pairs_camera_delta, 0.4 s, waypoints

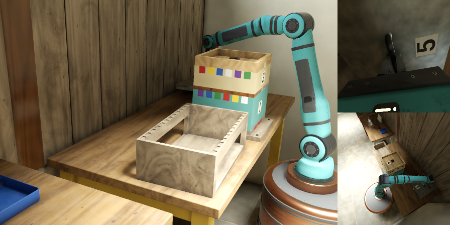R 246 -207 2222, -3 95 31, 90 16 -41, 14. Camera 609, 3 -95 -32

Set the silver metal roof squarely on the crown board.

position x=+9 y=-115 z=-115 rotation rx=+0.3 ry=+0.0 rz=+0.2 grip=-14
